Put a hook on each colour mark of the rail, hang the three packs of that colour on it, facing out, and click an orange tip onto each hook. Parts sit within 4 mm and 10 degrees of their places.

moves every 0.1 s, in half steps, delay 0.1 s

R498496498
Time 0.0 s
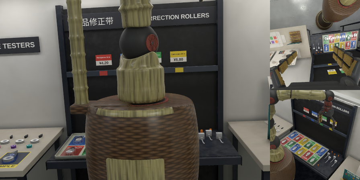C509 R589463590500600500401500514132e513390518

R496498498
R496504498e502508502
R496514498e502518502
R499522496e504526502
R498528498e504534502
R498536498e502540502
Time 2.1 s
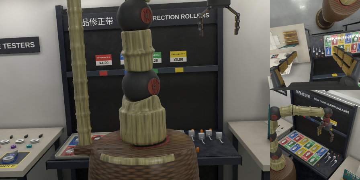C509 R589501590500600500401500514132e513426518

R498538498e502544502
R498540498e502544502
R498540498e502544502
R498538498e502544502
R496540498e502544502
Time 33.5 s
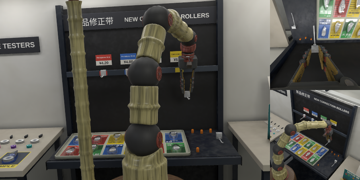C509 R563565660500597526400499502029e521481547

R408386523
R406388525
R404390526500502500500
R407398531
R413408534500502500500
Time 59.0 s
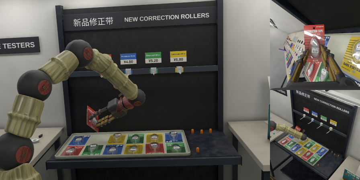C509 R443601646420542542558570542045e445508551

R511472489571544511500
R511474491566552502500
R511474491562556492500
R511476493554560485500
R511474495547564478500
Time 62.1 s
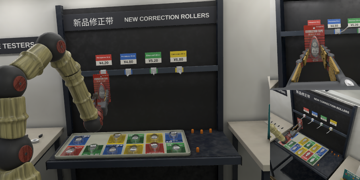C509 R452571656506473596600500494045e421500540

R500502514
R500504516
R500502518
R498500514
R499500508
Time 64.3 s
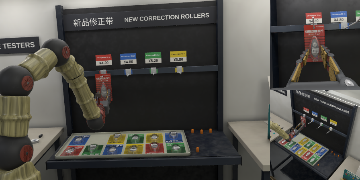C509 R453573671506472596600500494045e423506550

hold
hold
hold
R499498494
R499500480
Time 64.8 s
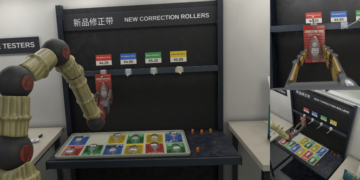C509 R453573671505472596600500494061e423506550

R497504461
R487512442
R474520430
R467524439500498502500
R463526457500492504500
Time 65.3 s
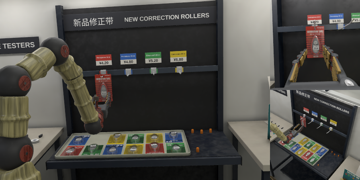C509 R450576661506473596600500494061e422504546

R467522476497478510500
R472520482492462515500
R472514484483446522500
R468516482474436527500
R466518482465430526500
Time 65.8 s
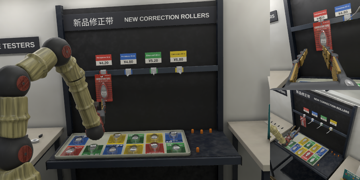C509 R442582653485478596598512518061e426505543

R464522483457430523500
R466520486448434516500
R466522486440438509500
R467522486436444500500
R467524486431452491500
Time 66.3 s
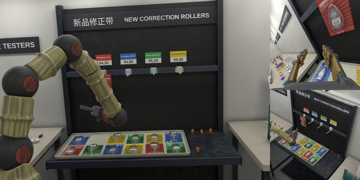C509 R433588650435506576570544556061e436503544

R467522488428462479500
R469524490427470469500
R469526492429480457500
R470528494434490447500
R470528498445502437500
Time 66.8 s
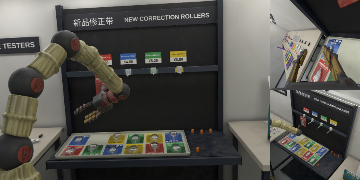C509 R425596647423555533564564541061e431498549

R472530501456512430500
R475530505473520426500
R478530511489522428500
R482528514501522440500
R484528514508520453500
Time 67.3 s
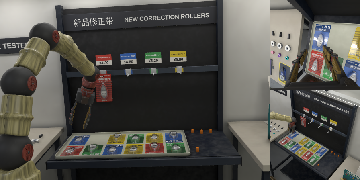C509 R419605647471595513595527515061e412490548

R490526515510514469500
R494524513508508481500
R499516508
R500510504
hold
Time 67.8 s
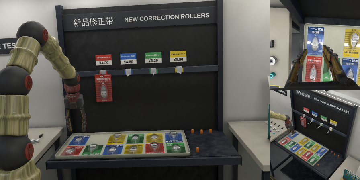C509 R416612651498598520600501505061e404489547

hold
hold
hold
R502514502
R501534506
R501554508
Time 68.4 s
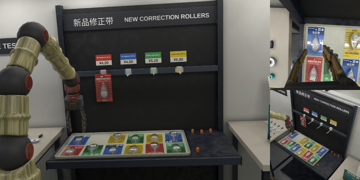C509 R416613652498598521600501505061e404490548

R501556508500500498500
R500546504
R500530502
R500516500
R502508498500500500483
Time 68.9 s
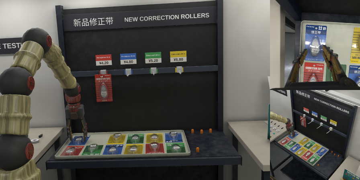C509 R416626654499598520600500505061e404495555

R502504498
hold
hold
hold
hold
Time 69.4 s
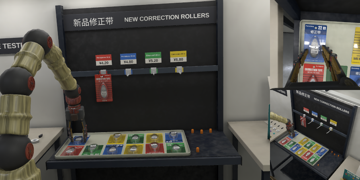C509 R416628654499598520600500505054e405496556

hold
hold
R500496498
R500482496
R501466494500500504500
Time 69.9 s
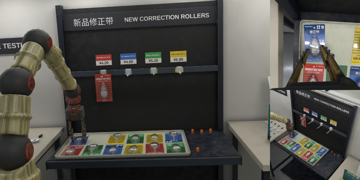C509 R416627654499598520600500505046e404496556

R508448485494496513500
R518440472487490527500
R539436465487486543500
R555438463493482558500
R569444464506482567500
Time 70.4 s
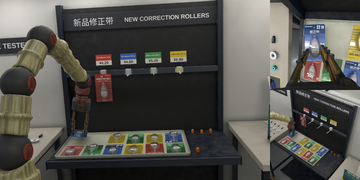C509 R421614648477597512597522511046e410493552

R576448469522484569500
R582454476538492565500
R585458480551498561500
R583464484562506550500
R582468488570516539500
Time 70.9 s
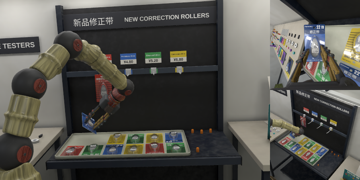C509 R440603642429564530570563533046e435500550

R578470490573524527500
R575470493572532517500
R573472495570538507500
R573474497569544498500
R571474497564550490500
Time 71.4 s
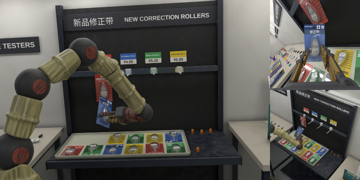C509 R460596641435518574571547552046e450507542

R569474498559556483500
R564472500551560476500
R562474502546560473500
R558474503538558472500
R550476506529554475500
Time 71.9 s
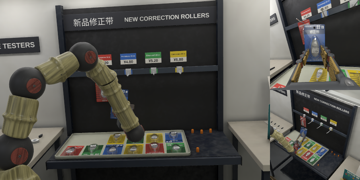C509 R477590641477485596596512525046e450510538

R537474509521546478500
R529476510514536482500
R520476515507522489500
R514476518
R506480515
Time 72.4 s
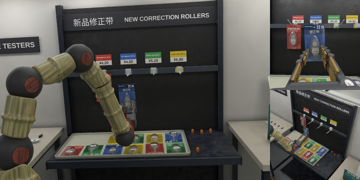C509 R486584645504473596600495495046e446512541

R501488506
R498494502
hold
hold
R498496498
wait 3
R496496500
hold
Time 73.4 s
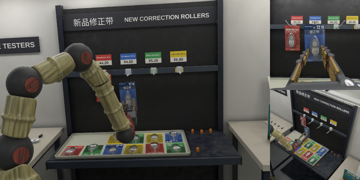C509 R487582647504473596600495494046e445511541

hold
hold
R498480498
R498464500
R496450501500500502500
R496448503499500506500
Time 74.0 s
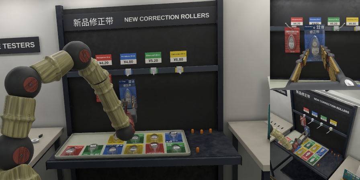C509 R487578647504473596600496494046e444509540

R497454512
R498470520
R500486520
R500492516
R499494512
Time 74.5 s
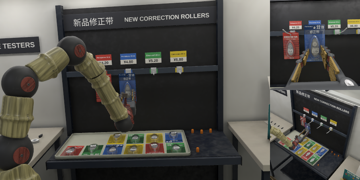C509 R486571651505473596600498494046e440505539

R499496510
R499498510
R499500512
R498500514
R498500514
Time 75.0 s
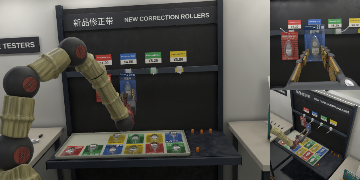C509 R487572654505473596600498494046e440506541

R498502516
R498504516
R498502514
R499498508
hold
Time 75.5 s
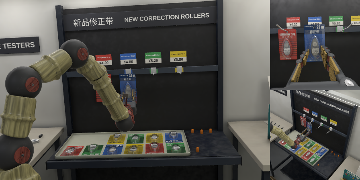C509 R487573659505473596600498494046e441508544

hold
hold
R499496510
R499496522
R500496532
R498498532
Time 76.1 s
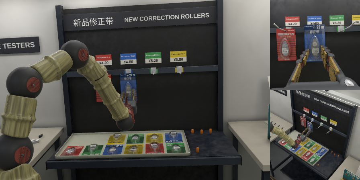C509 R487573662505473596600498494046e441508545

R498494530502500500500
R499496524
R500496516
R499496508
R498498502
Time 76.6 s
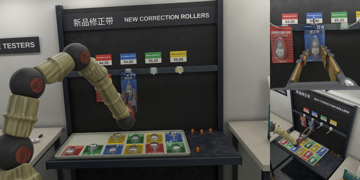C509 R488573669505472596600498494046e442511549

R496500500500500500516
R496500498
hold
hold
hold
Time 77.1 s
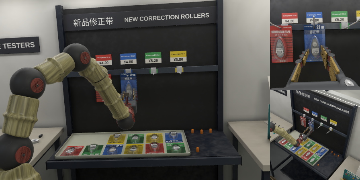C509 R487574669505472596600499494051e442512550

hold
R499496496
R496498481
R497502463500498500500
R494506453495484505500
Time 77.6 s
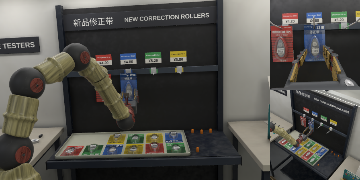C509 R487574667505473596600499495062e442511549

R496508453489468511500
R495514457478450517500
R497520459467438520500
R498524464455436521500
R500530470446438515500
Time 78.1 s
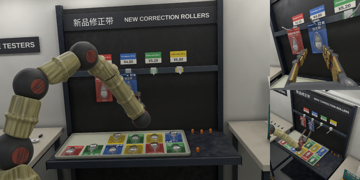C509 R486578656472488595594514530062e450510542

R499530476436446508500
R503532478429454503500
R504532480422466494500
R504536484421476484500
R506534487423488472500
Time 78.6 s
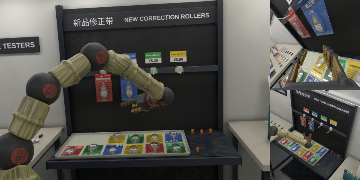C509 R487588651437537568577544547062e459511543

R507536489424498464500
R509538491429510455500
R511542491438520448500
R511540493451526443500
R511540495463528443500
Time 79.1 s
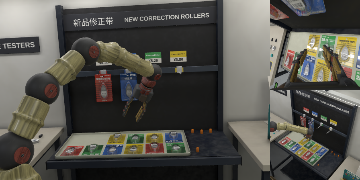C509 R490599648462587532593535515062e450506550

R508540497476526449500
R506538499487520458500
R504536500493512473500
R500532502498506486500
R498524502
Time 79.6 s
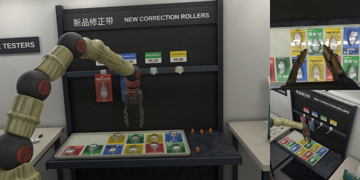C509 R493609648499598521600502495062e438501552

R498512500
R498502498
hold
hold
hold
R498514502
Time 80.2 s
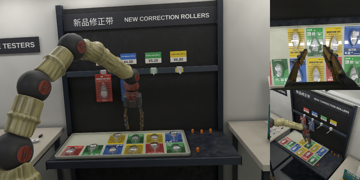C509 R493613648501598521600500495062e437502553

R498534502
R498552504498502500500
R500554504
R498546502
R498530500
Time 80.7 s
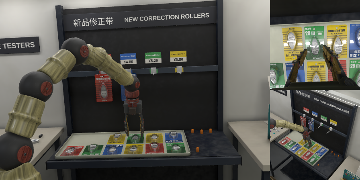C509 R493624649501598520600501494062e439506557

R498516500
R498508500502500498482
hold
hold
hold
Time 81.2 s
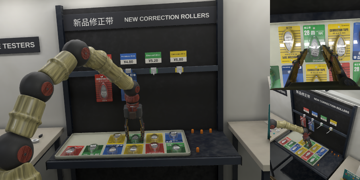C509 R493627650501598521600500494062e440508558

hold
hold
hold
hold
R498494498500500500497
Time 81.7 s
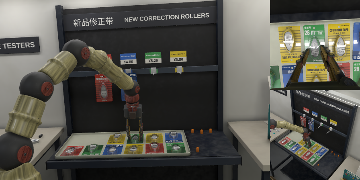C509 R493627650501598521600500494046e440508558

R498480498
R498464498500498504500
R500444496502494516500
R505432493508488533500
R518428488518482549500
